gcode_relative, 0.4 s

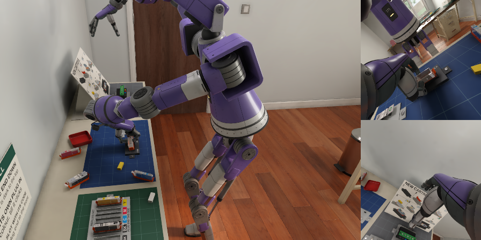R 479 -369 428, 0 0 -100, 100 0 0, 96, tips 15 -12 123, 21 106 124, 4 106 125, -13 107 122. L 387 -21 25, -21 0 -98, 98 -2 -21, 7, tips 18 -31 106, 18 -62 108, 6 -44 66, -10 -41 59. Base. Camera 360 1001 773, -16 -84 -52, -98 17 4

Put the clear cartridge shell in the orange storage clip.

T2 G91 G1 X-2.9 Y0.0 Z-2.5 A0.2 B-8.6 C0.2 S2.9
